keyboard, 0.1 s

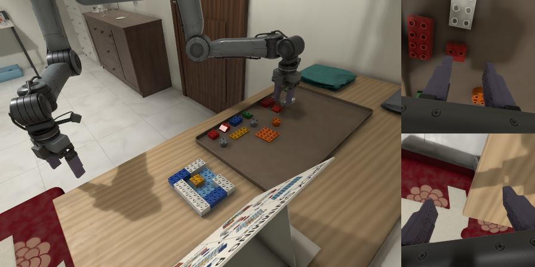R -442 482 493, 0 100 0, 91 1 -41, 94. L 298 492 833, 0 100 -1, 63 0 -77, 44. Base. Camera 560, -5 61 79, 100 7 0

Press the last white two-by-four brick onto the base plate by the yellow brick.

L> d14 f3 w19
